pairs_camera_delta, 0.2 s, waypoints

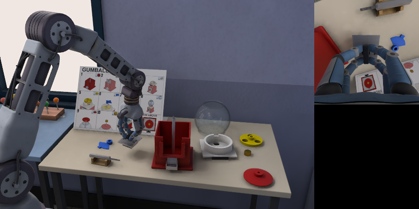R -110 124 1288, -7 89 45, -90 -25 36, 7, tips 19 -13 146, 18 10 146, -18 10 146, -18 -13 145. Base. Camera 728, -1 -91 -41

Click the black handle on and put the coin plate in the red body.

position x=+3 y=-11 z=-36 rotation rx=+6.4 ry=+3.4 rz=+12.1 grip=-7 thumb thumb_x=+0 thumb_y=+32 thumb_z=-20 index index_x=+0 index_y=-44 index_z=-34 middle middle_x=+0 middle_y=-44 middle_z=-33 ring ring_x=+0 ring_y=+43 ring_z=-31 | base forward=+0 left=+0 turn_left=+0.0
